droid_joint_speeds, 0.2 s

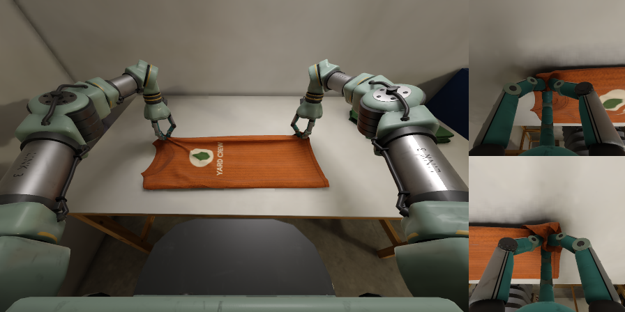R joints 96 21 -116 35 -101 111 -85, 632 -292 845, -18 0 -98, -50 -86 9, 4, tips 0 -12 144, 8 3 143, -8 3 143. L joints 93 25 -103 42 -115 116 -83, 621 298 847, -18 0 -98, 49 -87 -9, 3, tips 0 11 144, 8 -5 143, -8 -4 143. Torso joints 266. Base. Head 0 48. Camera 107 0 1300, 67 0 -75, 0 -100 0

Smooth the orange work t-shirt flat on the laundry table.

[-0.06, -0.02, 0.03, -0.07, 0.01, -0.10, 0.02, 0.95, 0.000, 0.000, 0.000, 0.000, 0.000, 0.000, 0.000, 0.000, 0.000, -0.06, -0.05, 0.02, -0.11, 0.01, -0.07, -0.01, 0.94, 0.000, 0.000, 0.000, 0.000, 0.000, 0.000, 0.000, 0.000, 0.000, 0.000, 0.000, 0.000, 0.00, 0.00, 0.00]
